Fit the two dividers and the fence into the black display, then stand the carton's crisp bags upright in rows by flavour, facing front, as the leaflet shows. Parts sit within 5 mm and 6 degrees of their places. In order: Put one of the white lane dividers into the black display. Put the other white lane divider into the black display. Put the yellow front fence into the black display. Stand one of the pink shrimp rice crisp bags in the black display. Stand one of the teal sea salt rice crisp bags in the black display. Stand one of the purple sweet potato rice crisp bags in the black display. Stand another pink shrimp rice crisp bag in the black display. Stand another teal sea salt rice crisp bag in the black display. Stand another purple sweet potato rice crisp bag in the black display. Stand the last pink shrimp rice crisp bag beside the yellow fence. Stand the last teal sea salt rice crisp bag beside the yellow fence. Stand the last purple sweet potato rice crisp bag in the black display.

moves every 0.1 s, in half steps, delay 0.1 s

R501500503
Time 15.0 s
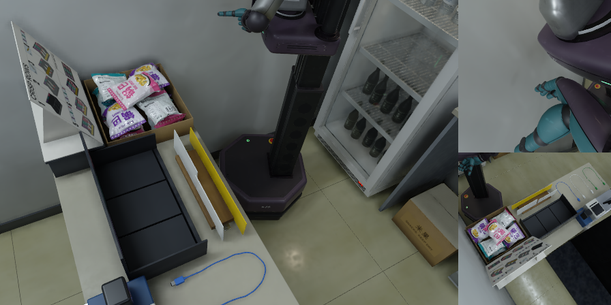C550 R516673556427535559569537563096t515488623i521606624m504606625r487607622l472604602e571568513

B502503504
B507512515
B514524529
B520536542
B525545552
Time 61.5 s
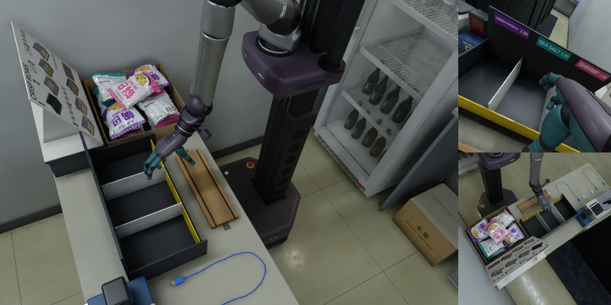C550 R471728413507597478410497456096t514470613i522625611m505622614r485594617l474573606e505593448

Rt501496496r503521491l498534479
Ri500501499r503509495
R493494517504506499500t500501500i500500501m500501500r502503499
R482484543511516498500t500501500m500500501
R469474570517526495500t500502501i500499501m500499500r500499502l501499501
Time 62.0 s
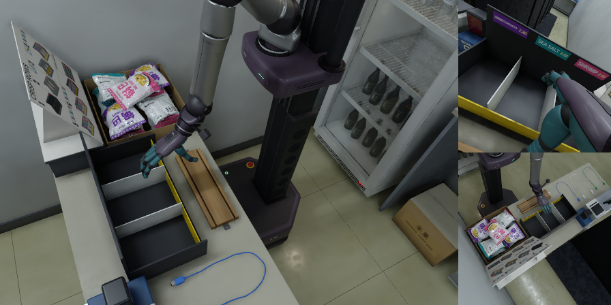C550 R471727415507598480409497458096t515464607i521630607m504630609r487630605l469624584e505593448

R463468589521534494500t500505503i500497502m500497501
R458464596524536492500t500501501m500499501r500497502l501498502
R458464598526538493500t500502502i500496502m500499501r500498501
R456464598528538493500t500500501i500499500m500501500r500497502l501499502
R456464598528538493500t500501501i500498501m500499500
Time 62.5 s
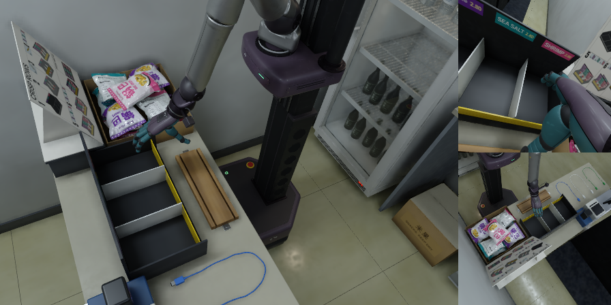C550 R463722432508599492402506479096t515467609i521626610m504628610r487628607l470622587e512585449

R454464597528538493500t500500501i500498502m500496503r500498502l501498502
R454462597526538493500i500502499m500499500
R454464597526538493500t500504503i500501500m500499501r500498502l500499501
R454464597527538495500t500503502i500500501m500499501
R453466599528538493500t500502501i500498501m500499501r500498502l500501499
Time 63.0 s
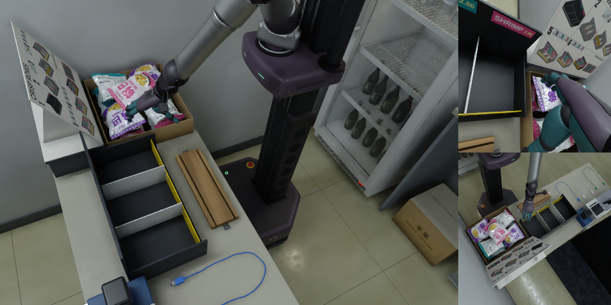C550 R453714455515598510402514513096t515469612i521626610m504627611r487625610l472618592e522586442

R453470601528538493500t500499500i500496504m500496504l500501499
R450476605528538493500t500499500i500499501m500501500
R450486607528538493500t500503502i500498501m500499500
R448496608528538493500t500501500i500498500m500499500r500500499l500502498
R445508612528538493500i500499500m500498501
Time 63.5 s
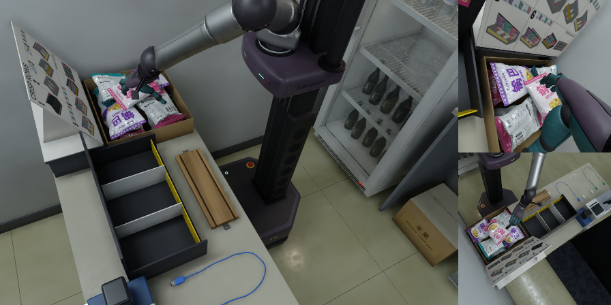C550 R443709477526594523411514543096t515471613i521623613m504625613r487623612l472618591e521598434

R443520614527538495500t500497498i500502499m500501500r500503498l499503497
R442532616525536494500r500503498
R442540616525536494500t500496497i500504497m500503498r500504497l499503497
R443544614524534492500
R449540602521530494500t500497498i500503498m500503498r500502498l499502498
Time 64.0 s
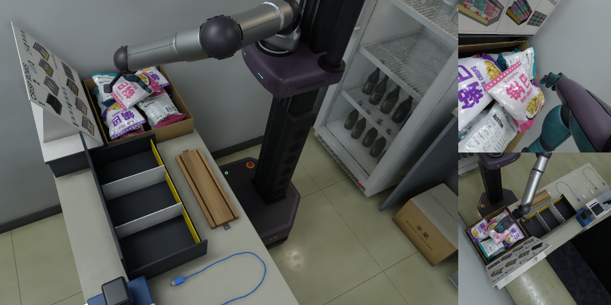C550 R431714502538587532427507568096t515468610i521625611m504626612r487626609l470622587e504618434

R461532582517524495500t500499499i500502499
R476522555511516498500t500499499m500501499r500501499l500501499
R489510528
hold
R501500504
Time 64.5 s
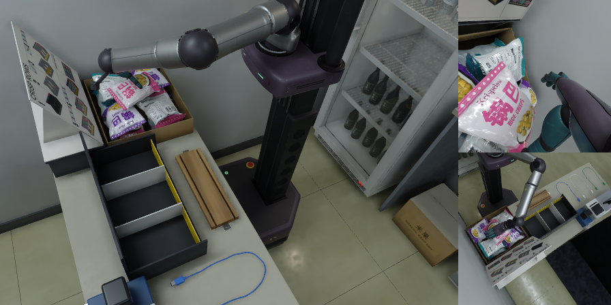C550 R424719515546582534438502578096t515466609i521627610m504628611r487628607l470623586e490633442

hold
hold
R506524501508502499500
R508550501514504501500
R508570499514502501500
R504574501
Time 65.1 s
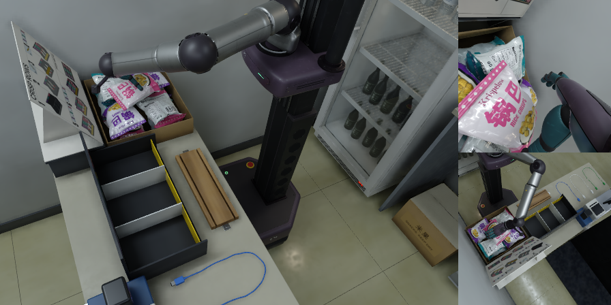C550 R425723516546581537439499579096t515466609i521627610m504628611r487628607l470623586e490638442

R504572501
R504568503
R502560502
R500550502t500503503i500493506m500494505r500494505l502495506
R502530502t500510508i500487510m500488509r500488509l502489511
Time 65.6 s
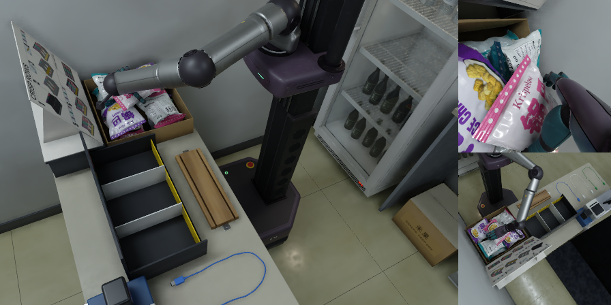C550 R425738516546579540439496579096t515466609i521627610m504628611r487628607l470623586e490650444

Rt500513509i500486510m500488509r500488509
R502500502i500485509m500488508r500488508l501489509
R502496502i500485507m500488507r500488507l500489508
R502494502t501504502i500486505m500488505r500488505l500491507
R502494502t501504502i500487503m500488503r500488503l500490506
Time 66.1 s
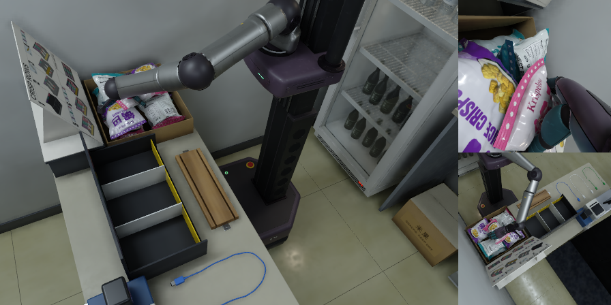C550 R425741516546580540439496579096t515478617i521610622m504612622r487612619l472608600e489653444

R502494500t500507504m500489501r500489501l501491505
R502494500t500509505i501492501m500487500r500487500l500491504
Rt500510505i501493501m500489500r500495500l500496502
Rt501513504i500493501m500495500r500495500l500497501
Rt501514502i500495500m500497500r500496500l500498501
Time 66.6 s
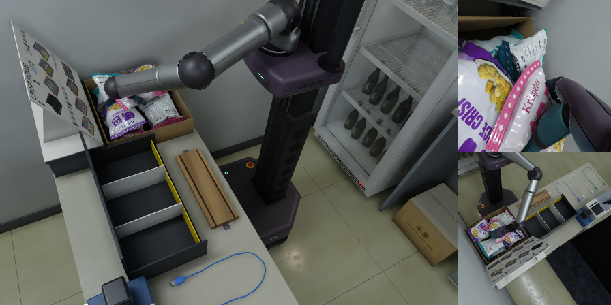C550 R425740516546580540439496579095t514484622i521596625m504594625r487595621l472594607e489652444

Rt501506502i500499500r500492500l500495502
Rt500506502i500496500m500496500r500492500l500494502
Rt500509502i500493500m500494500r500492500l500494501
Rt500512503i500492501m500494500
Rl500498500
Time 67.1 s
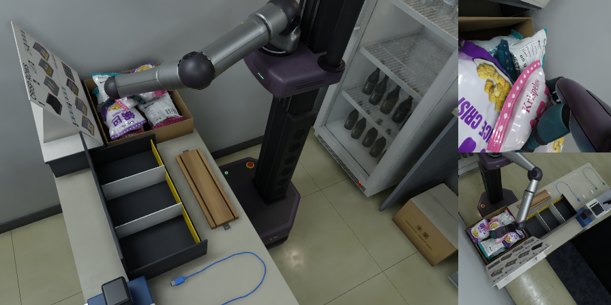C550 R425740516546580540439496579083t515492624i521591625m504590625r487588621l472588609e489652444

Rt500508502i500495501m500496500r500496500l500498500
Ri500496500
R502498502
R503480505
R507456505t500506501
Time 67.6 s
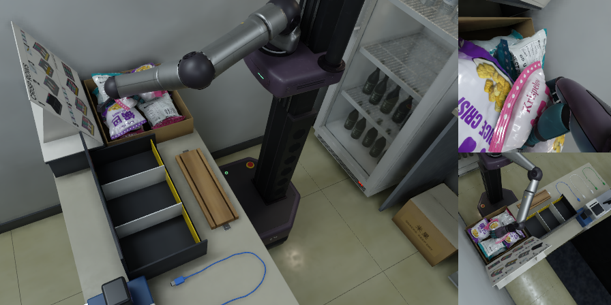C550 R425740516546580540439496579073t515498626i521586626m504586625r487585621l472586609e489652444

R509432506
R513422506l500499500
R511430506t500505500i500497500
R509448506m500498500
R505468505t500505500r500497500l500499500e505486493
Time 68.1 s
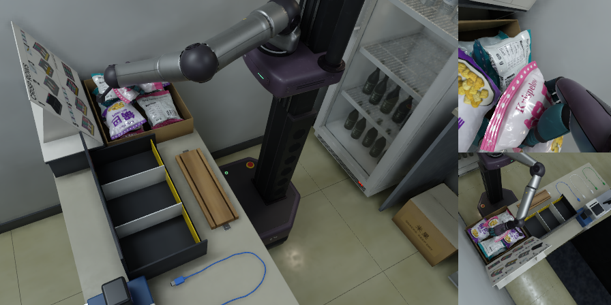C550 R427728516546580540439496579071t515500626i521585626m504586625r487585621l472585609e491642441

Rt500506500i500497500m500497500r500496500l500498500
Ri500496500
Rm500497500l500498500
Rt499506500m500497499r500496500l500498500
Rt499504500l500497500
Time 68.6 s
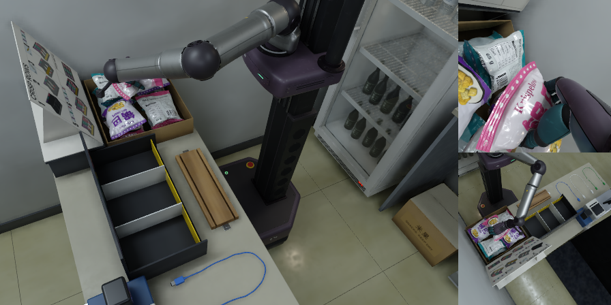C550 R427724517546580540439496579067t516502625i521583626m504584625r487582622l472583609e492640440

Rt499502500m500498500
Rt499501500r500497500l500498500
Rt499501500i500499500
Rt499501500
hold
Rt499502500i501500500
Rt499502500
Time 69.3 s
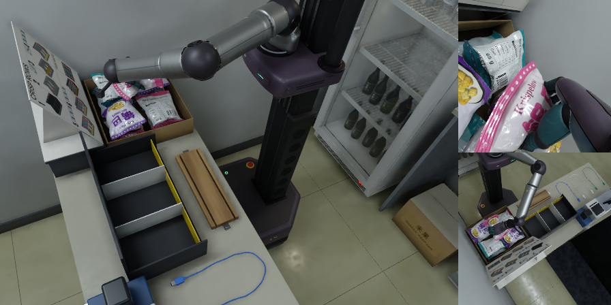C550 R428724517546579540439496579069t516498625i521583626m504582625r487580622l472580609e492640440

hold
Rt499502500r500498500
Rl500499500
R509496498496500501500
R529492485485494505500
R552486469474488511500
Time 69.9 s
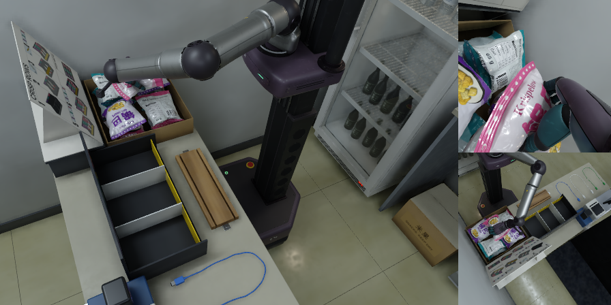C550 R428724517546580539439496579072t515496624i521583626m504582625r487579622l472580609e492640440

R570480460467482514500
R577478455463482516500
R579480456460480517500
R577482455460480517500
R577482455460482517500
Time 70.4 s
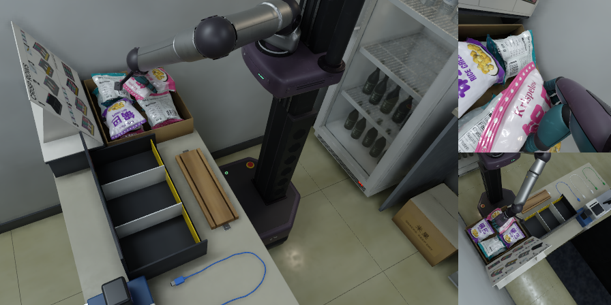C550 R441721507534591524430508571072t515496624i521583626m504582625r487579622l472580609e501617437

R578482453461482515500
R576486453461482515500
R572490452461480515500
R566492449461480515500
R561496444460480517500
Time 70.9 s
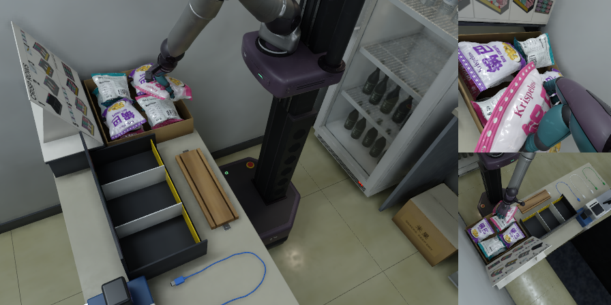C550 R456719496520598500419517556072t515496624i521583626m504582625r487579622l472580609e504587454

R556500439460482517500
R553504434458482517500
R549508432458480517500
R548514427456480516500
R546518425456480516500
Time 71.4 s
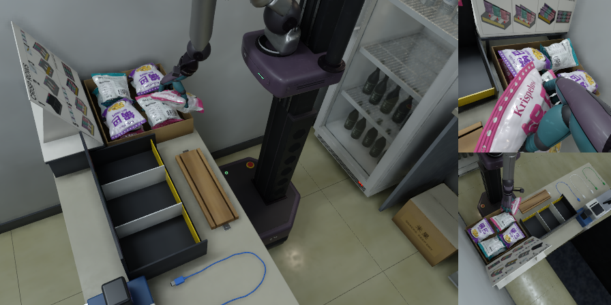C550 R468719482509596474410519538072t515496624i521583626m504582625r487579622l472580609e495577485

R545522423457482514500
R544522425457482514500
R544524425457480514500
R544524425456480516500
R546526425458480517500e431628510
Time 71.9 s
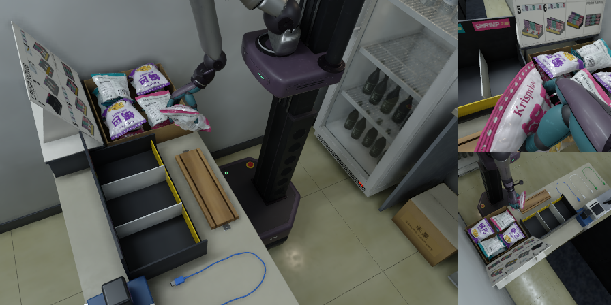C550 R477723464504585448403516519072t515496624i521583626m504582625r487579622l472580609e480592497

R546526425459482515500
R546526425459482515500
R544526425459482515500
R544528425459480515500
R542532426461480515500
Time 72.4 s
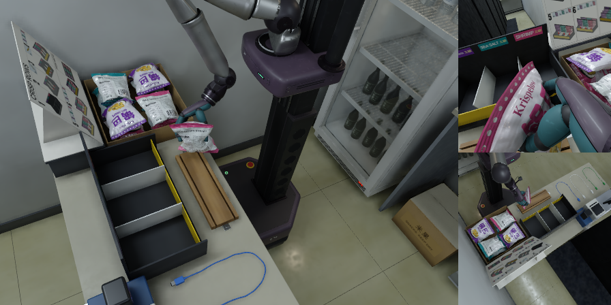C550 R486727446504566425400507501072t515496624i521583626m504582625r487579622l472580609e467620498

R539540434465482514500
R529552452474488511500
R519560473482494507500t500502501i500501500m500501500r501500500l500501500
R510560490t500491498i500515497m500515498r500514499l499514497
R504550499t500479492i499529492m500530493r500537492l498531489
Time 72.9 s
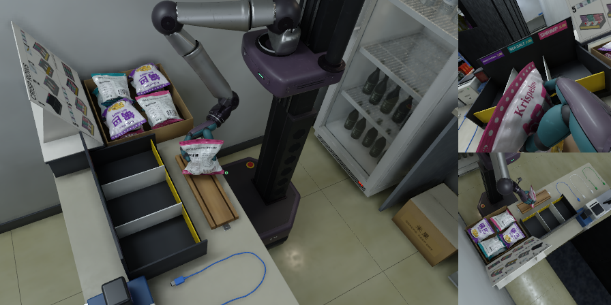C550 R492736433508548413401496489072t515496624i521584626m504582625r487579622l472580609e466646494

R504532501t502473485i500538486m500540487r500540489l496539478
R506514503t500478486m500529489r501531489l499529480
R508504503t499490492i500517490m500516492r501514493
R508500503t499497497m500507496r500509494
Rt500500499
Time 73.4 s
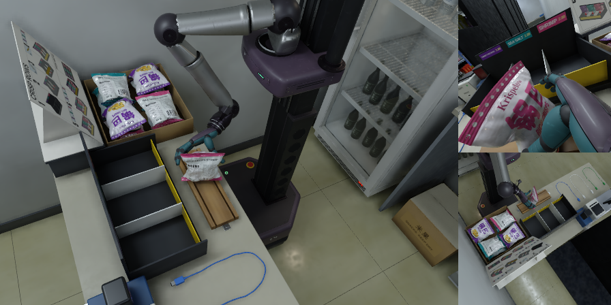C550 R493743433507547412401495489096t515466610i521624612m504624613r488623611l470621588e466653493

hold
Rm500501499r500501499l500501499
hold
hold
hold
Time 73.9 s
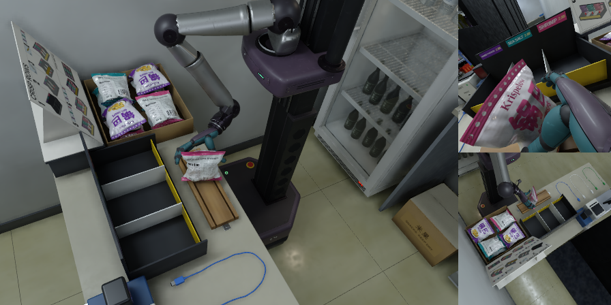C550 R494743433507547412401496489096t515466609i521627609m504628611r488628607l470623586e467653493

hold
hold
hold
hold
hold
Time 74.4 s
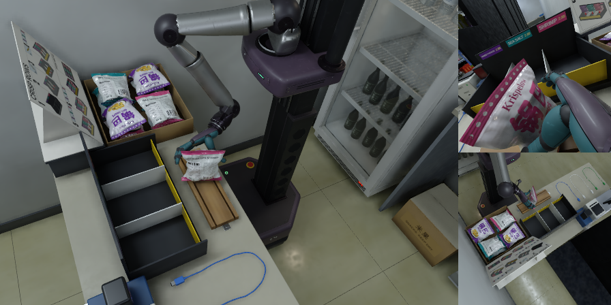C550 R494743433507547412401496489096t515466609i521627609m504628610r488628607l470623586e467653493

hold
hold
hold
hold
hold
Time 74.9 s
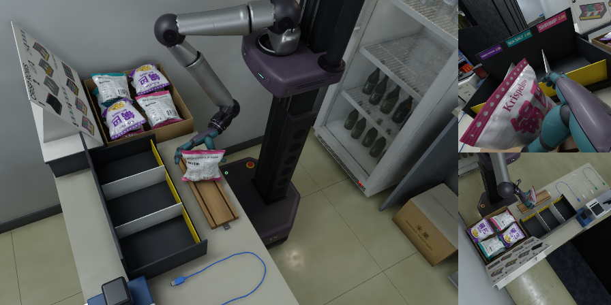C550 R494743433507547412401496489096t515466609i521627609m504628610r488628607l470623586e467653493

hold
hold
hold
R499484530500498500500
R495466558502496502500t500502502i500497503m500497503r500496503l501497503
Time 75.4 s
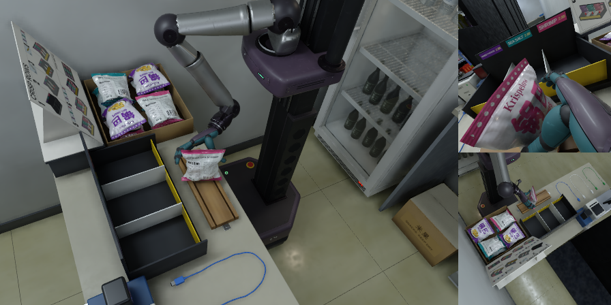C550 R494743433507547412401496489096t515466609i521627609m504628610r488628607l470623586e467653493

R494450566504488513500t500501501i500501500m500499500e492440513
R495442550506478521500t500504503i500498501m500499501r500495504l501496504
R497442528507472528500t500504504i500495504m500495504r500495504l501498503
R498444512509468530500t500507506i500494505m500492507r500496504
R499446506508468532500t500506505i500494506m500495504r500495504l501497503
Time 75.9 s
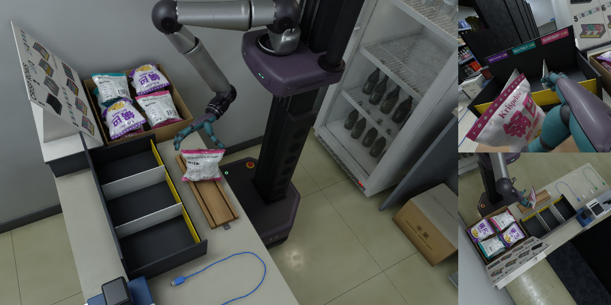C550 R493733443512551415403486478096t515470611i521625611m504626612r488623611l471619590e465641494

R499446504508466534500i500494505m500495504r500495504l500495505
R502448502508466534500t500507504i500494504m500495504r500494504l500495505
R502448502508466532500t500507504i500492505r500494504l500495504
R502446502508468532500t500507504i500493504m500494503r500494503l500495504
R502448502508468532500t500507503i500494503m500494503r500494503l500496503
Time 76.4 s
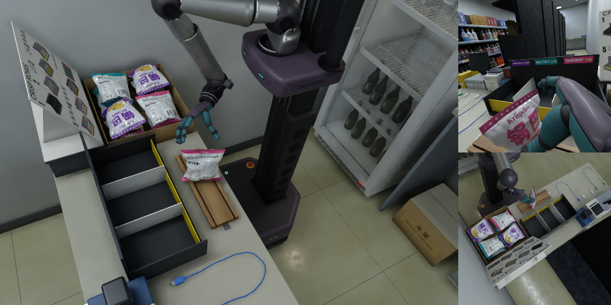C550 R493723444519560422418466454096t515479618i521615619m504616620r488615617l472612597e468625488

R502452500508468532500t500507503i500493503m500494503r500495503l500496503
R501460496508466532500i500495503m500490504r500496503l500493505
R502468490508466532500t500502501m500495502r500496502
R502478488508468532500t500506502i500493502m500491501r500494501l500495503
R503486484508468534500t500507502i500495502r500494500
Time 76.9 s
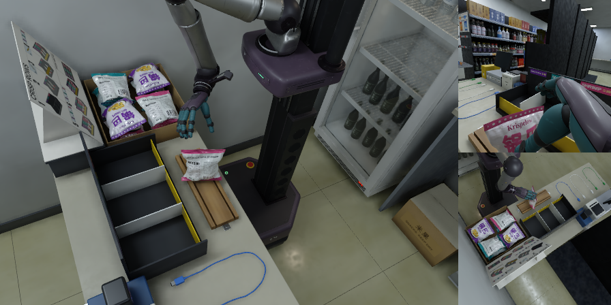C550 R493713444521570432442453434096t515488623i521607624m504605625r488608622l472604603e473610481

R503490482508468534500t500508501i500491501m500494500r500490500l500495503
R504492480508466534500m500494500r500496500l500495503e533466455
R504492480510466532500t500505500i500491500m500494500r500495500l500504498
R506494479510466532500t500506500i500497499m500494500r500495500
R506492479508468532500t500506500i500496499m500494500r500490500
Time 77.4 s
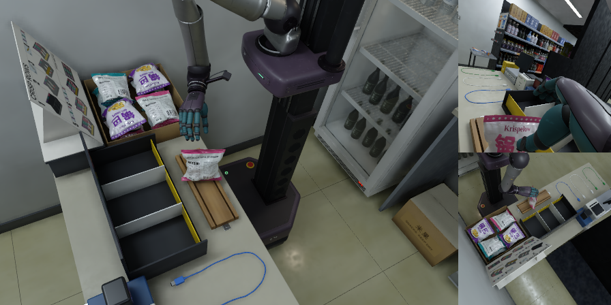C550 R493712440518579441469447421085t515497624i521596626m504597625r488598622l472598606e480602473

R506494481508468532500t500506500i500496500m500495500r500495500
R504494480508468532500t500506500i500494500m500495500r500495500
R503494482509472530500t500506500i500494500m500495500r500496500
R504494487507476526500i500497500m500499500l500499500
R503496492i500498500m500498500l500497502
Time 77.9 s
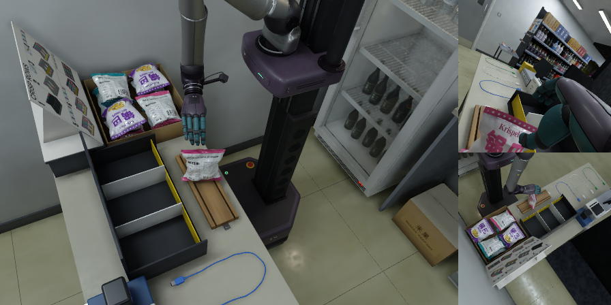C550 R494711435511587451505451413066t515506624i521587625m504588625r488589622l472604602e488595465

R502498498503492507500l499488506
Rl499489505
Rl500491504
hold
Rl501497501
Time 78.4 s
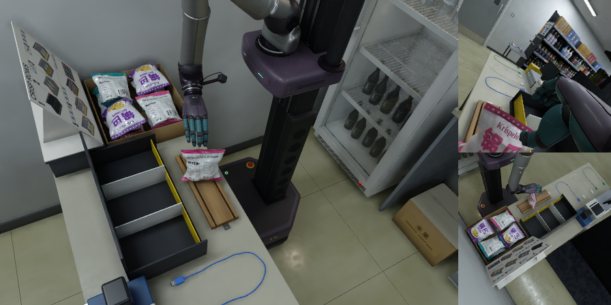C550 R494711434508588454514453413062t515508624i521585625m504586625r488587622l472592608e490593464

R506514503498502500500t500502500i500498500r499495500l501493501
R513544506498508500500t501507500i500496500m500498500
R515570505500510500500t500505500i500494500m500495500r500495500l500497500
R514582499t500505500i500495500r500496500l499498499
R509578494t500504500i500495500m500495500r500495500l500497500
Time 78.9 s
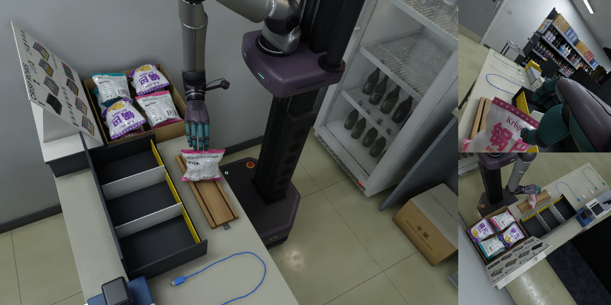C550 R496718435507588454511453412053t515514624i521581625m504583625r487581622l473584610e487599463

R508568491m500495500l500496500
R503550492t500510500i500488500m500488500r500488500l500488500
R503528496t500510500m500488500r500488500
R502512500t500510500i500489500m500488500r500488500l500490500
Rt500510500i500488500m500488500r500489500l500488500
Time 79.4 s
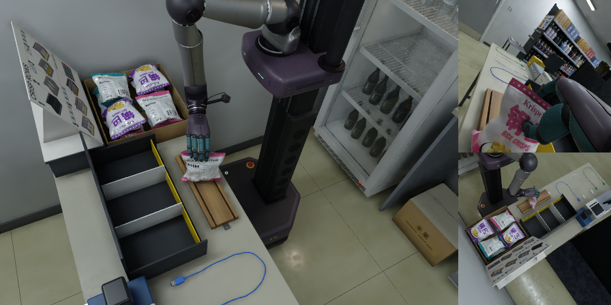C550 R496730433506588454510453412031t515523624i521569625m504570625r487568622l472572609e481613460

Rt500510500i500495500m500490500r500494500
Rt500509500i500494500m500495500r500494500l500494500
Rt500505500i500496500m500497500l500497500
Rt500503499i500498500r500494500l500495500
Rt500508497i500495498m500496499r500494499l500493500
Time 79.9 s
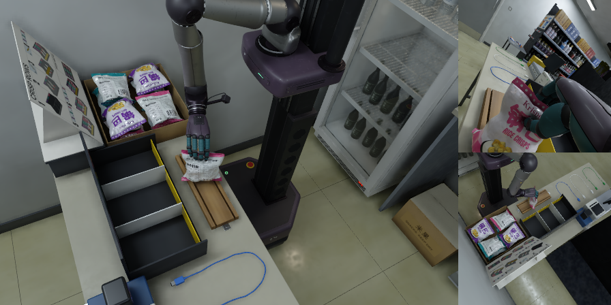C550 R496731433506588454510453412015t515530625i521561626m504560626r487559622l472562610e481613460

Rt500511497i500494498m500496499r500494499
hold
hold
hold
R502466502500502500500e514470499
R500434502500506500500l500499500e528434505
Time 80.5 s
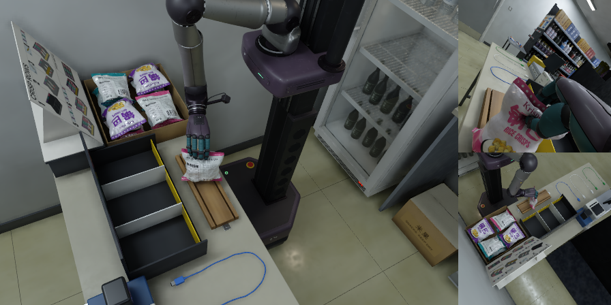C550 R496731433506588454510453412007t515535624i521558625m504557625r487554622l472556610e481613460

R493400505500512502500e542400516
R480390511500516502500m500498499
R451402522500524502500
R423424533500534500500
R399446539500540500500m500499500
